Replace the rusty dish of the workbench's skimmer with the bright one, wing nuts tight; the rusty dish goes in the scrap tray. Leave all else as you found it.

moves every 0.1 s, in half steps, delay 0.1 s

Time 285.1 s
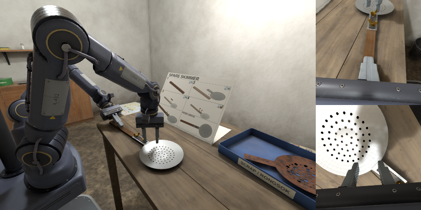C520 R491590385500600500400500501040e451488334 L450591424562555444432500426000e357509476

R468500507
R479498516
R489498525
R497500528
R500500520
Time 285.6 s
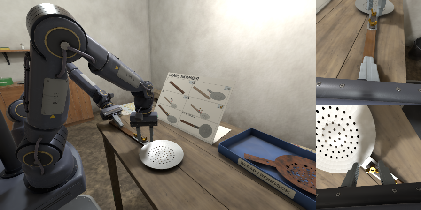C520 R485590389500600500400500500040e450487334 L450591424562555444432500426000e357509476

hold
hold
hold
R501500517
R504500533
R510500528
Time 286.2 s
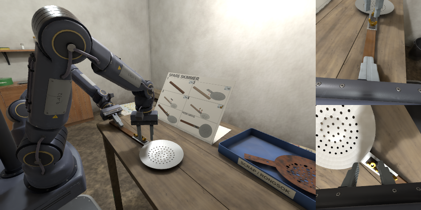C520 R485590392500600500400500501040e452488336 L450591424562555444433500426000e357509476

R516500512
R528500503
R534500498
R531500491
R520500485
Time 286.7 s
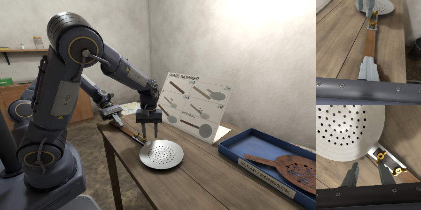C520 R491590396500600500400500501041e457491339 L450591424562555444433500426000e357509476

R507500477
R502500471
R496500462
R493498459
R487498471
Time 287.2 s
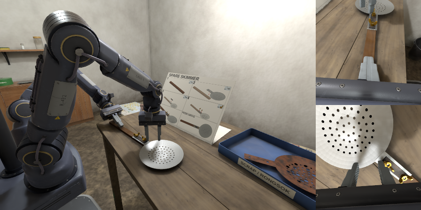C520 R493590389500600500400500501040e454490336 L450591424562555444432500426000e357509476

R483500486
R473500494
R465500500
R468500507
R479500516
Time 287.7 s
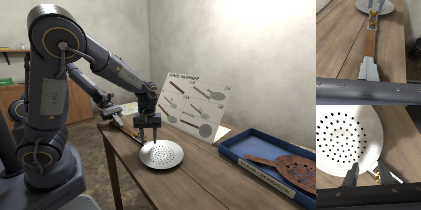C520 R488590385500600500400500501040e450487333 L450591424562555444432500426000e357509476

R489500525
R496500530
R502498539e527514512
R504498540
R512500527
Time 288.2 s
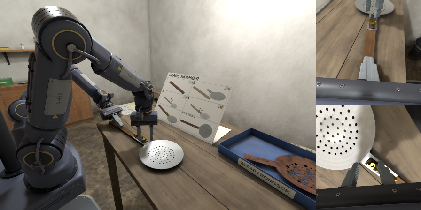C520 R485590392500600500400500500040e453489336 L450591424562555444433500426000e357509476

R517500514
R526500504
R534500498
R531500491
R521500482
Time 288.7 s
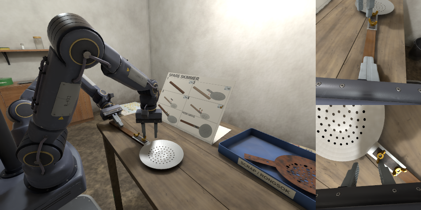C520 R491590396500600500400500500041e457491338 L450591424562555444433500426000e356509476

R509500476
R502500471
R496500462
R493500459
R489500470
